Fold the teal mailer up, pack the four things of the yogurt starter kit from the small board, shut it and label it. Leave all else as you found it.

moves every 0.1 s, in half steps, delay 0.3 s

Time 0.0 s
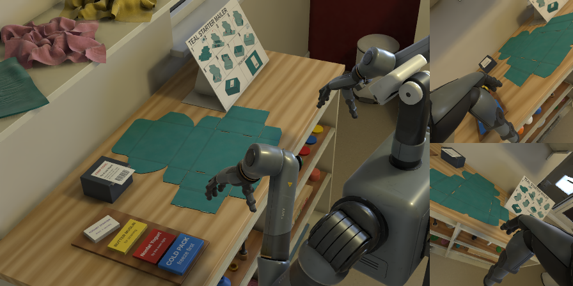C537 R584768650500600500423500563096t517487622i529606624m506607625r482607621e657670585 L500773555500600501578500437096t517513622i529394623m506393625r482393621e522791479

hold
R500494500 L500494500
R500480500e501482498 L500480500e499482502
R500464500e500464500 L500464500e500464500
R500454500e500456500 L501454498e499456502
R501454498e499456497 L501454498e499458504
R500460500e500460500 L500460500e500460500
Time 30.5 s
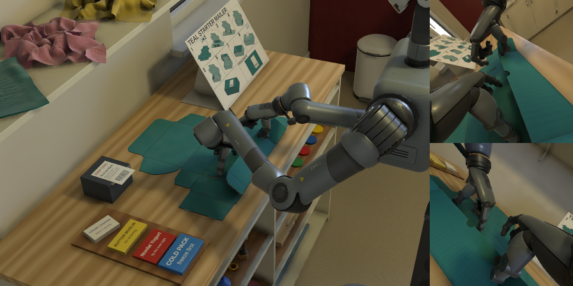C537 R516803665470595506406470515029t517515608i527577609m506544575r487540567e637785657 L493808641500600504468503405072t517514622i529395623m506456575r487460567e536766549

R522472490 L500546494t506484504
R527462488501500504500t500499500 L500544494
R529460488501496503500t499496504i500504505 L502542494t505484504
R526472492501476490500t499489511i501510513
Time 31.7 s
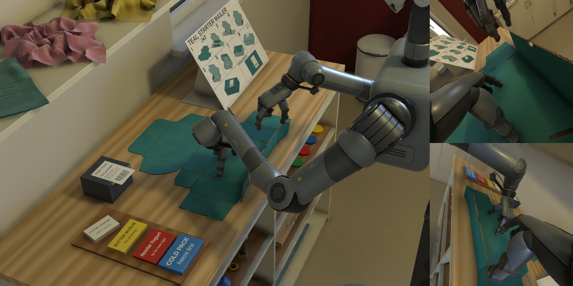C537 R536787660496600499415496448055t516498623i528595625m506544575r487540567e639774684 L493808641501600503467503406072t518514622i529395624m506456575r487460567e536766548

R549522505472452522500t500495500i500505500e561504482
R530536518459474531500e564518458 Lt503481505
R505544529451496535500
R471538539460506527500
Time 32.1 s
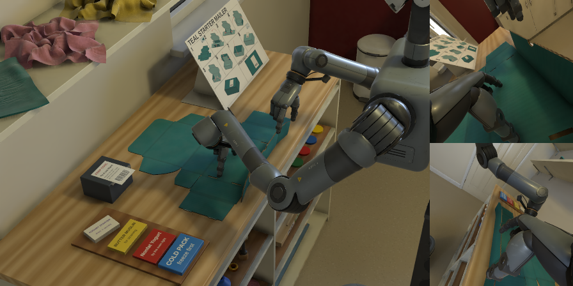C537 R548789659486597481444477421061t516494623i528599625m506544575r487540567e648771685 L493808641501600503467503406072t518514622i529395624m506456575r487460567e536766548

R442526544474506517500
R426516539
R424512526496500501500t500501500i500498500 L500542494t503482504
R429514511500496500500t500502500 L501542496
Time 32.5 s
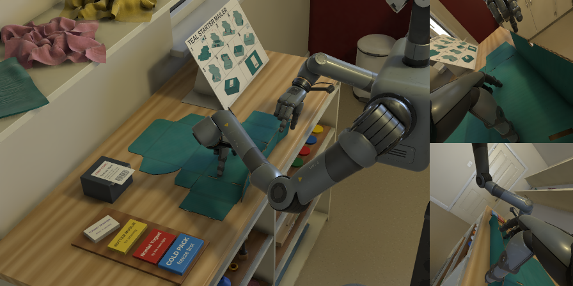C537 R540795665468585458449447432063t517493623i528600625m506544575r487540567e649776678 L493808641501600503467503406071t517513622i529395624m506456575r487460567e536766548

R435522498500492500500t500505500i500496500 L501542496t502483504
R443528482500486500500t500506501i500495501m500500499 L500542494
R451530470501482498500t499508502i499493502m500500498r500500498
R463528459501480498500t499509501i499492501m500500497 Lt502482504
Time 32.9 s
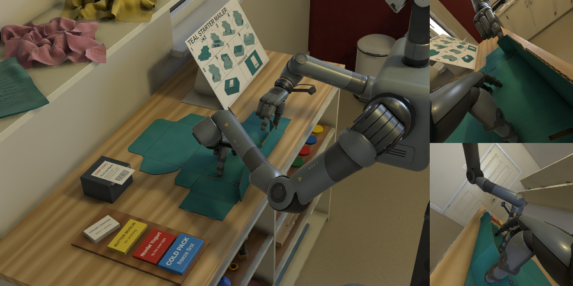C537 R527798666470585456453447430059t518495623i528596625m506544575r487540567e634776681 L493808641501600503467503406072t517514622i529395624m506456575r487460567e536766548

R474524450497478497500r500500497
R485518449494482492500m500500498
R493512451492486485500t500503500i500499499
R500510462494492486500t500503500i500498499
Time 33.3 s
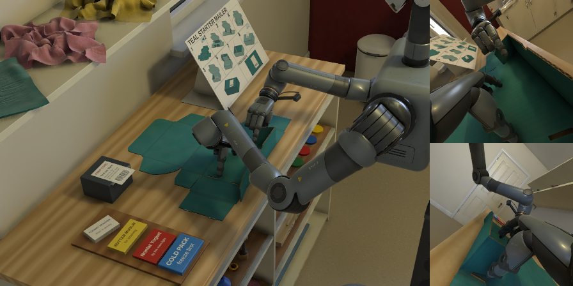C537 R521803655480584451463447424046t517503624i527587626m506544572r487540564e622775680 L493808641501600503467503406072t517513622i529395623m506456575r487460567e536766548

R504506474495498490500t501505500i500497500
R505504485t501506500i500496500 L501542496
R502502494t501507500i500495500m500500499r500501499
R494488504503506505500t501507500i500494499
